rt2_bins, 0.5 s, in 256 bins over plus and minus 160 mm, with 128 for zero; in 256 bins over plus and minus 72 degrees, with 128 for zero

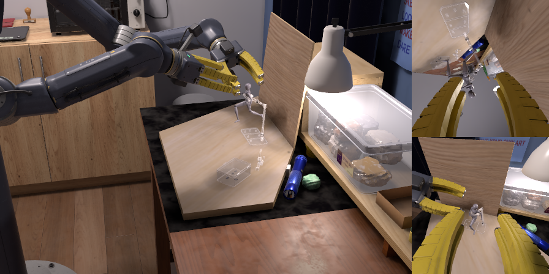R 718 292 234, 45 80 -41, 85 -52 -9, 56. L 720 429 171, 81 -42 -40, 54 79 28, 57. Camera 1344 -797 702, -47 75 -45, 85 53 0

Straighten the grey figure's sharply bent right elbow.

0 128 128 128 128 128 128 127 136 122 141 126 115 127 126
